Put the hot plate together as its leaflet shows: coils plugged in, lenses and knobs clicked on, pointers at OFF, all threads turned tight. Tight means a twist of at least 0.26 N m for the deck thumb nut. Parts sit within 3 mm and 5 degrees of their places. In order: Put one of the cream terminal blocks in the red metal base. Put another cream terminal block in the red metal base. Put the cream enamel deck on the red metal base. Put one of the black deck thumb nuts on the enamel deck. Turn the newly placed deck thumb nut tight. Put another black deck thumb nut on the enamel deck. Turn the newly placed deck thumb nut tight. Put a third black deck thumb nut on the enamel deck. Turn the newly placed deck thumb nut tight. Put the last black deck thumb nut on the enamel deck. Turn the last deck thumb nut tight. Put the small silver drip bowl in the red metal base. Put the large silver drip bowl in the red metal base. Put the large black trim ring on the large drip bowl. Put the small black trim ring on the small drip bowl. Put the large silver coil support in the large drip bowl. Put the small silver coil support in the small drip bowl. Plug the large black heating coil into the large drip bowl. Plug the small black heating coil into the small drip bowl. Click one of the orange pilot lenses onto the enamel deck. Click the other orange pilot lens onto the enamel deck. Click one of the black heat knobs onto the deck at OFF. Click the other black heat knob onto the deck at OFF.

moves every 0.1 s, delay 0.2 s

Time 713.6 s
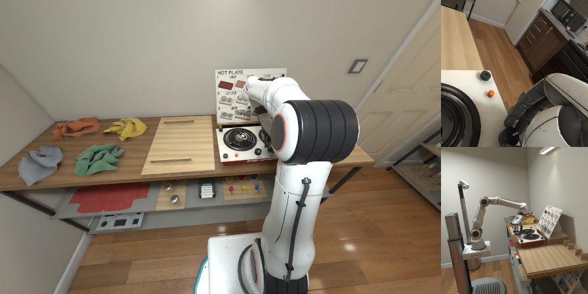C545 R563628379501600500575499434025t521542676i534589679m509588678r486561580l469559572e535538297 E495545

R501500501
R500501500
R500502499
R500503499
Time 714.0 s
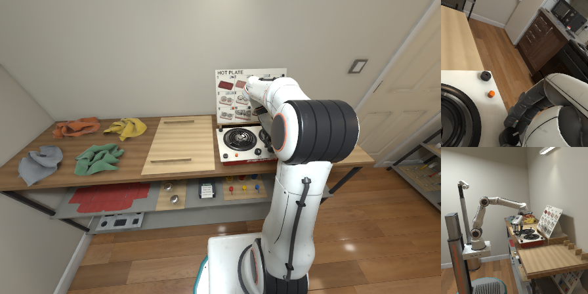C545 R563629379501600500575499434025t520542676i534589679m509588678r486561580l469559572e535538297 E495545

R500505499
R500507499
hold
hold
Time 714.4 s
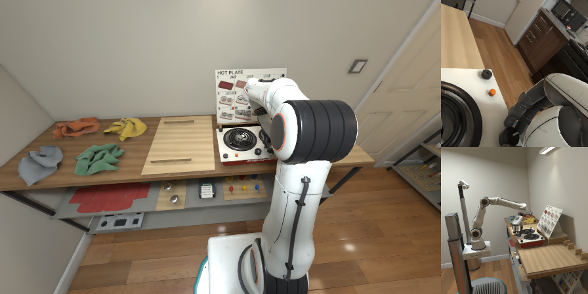C545 R563631379501600500575499434025t520542676i534589679m509588678r486561580l469559572e535538298 E495545

R501499499
hold
Rt503517496i499490497m500493497
Rt503519496m500492497
